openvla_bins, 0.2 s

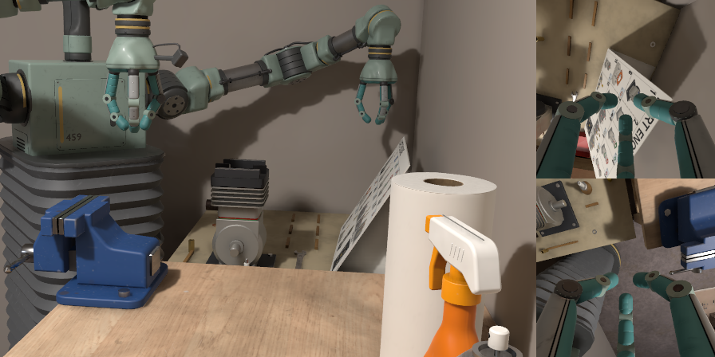R -235 -98 1142, -3 98 20, -75 12 -65, 22, tips 0 -19 146, 16 10 147, -16 10 146. L 278 -156 1671, -3 98 20, 75 -11 65, 23, tips 0 20 147, 17 -10 147, -17 -10 147. Base. Camera 494, 3 -98 -21

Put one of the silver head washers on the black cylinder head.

128 128 128 128 128 128 40 128 128 128 128 128 128 128 128 128 154 141 154 126 138 125 42 128 128 128 128 128 128 128 128 128 128 128 128
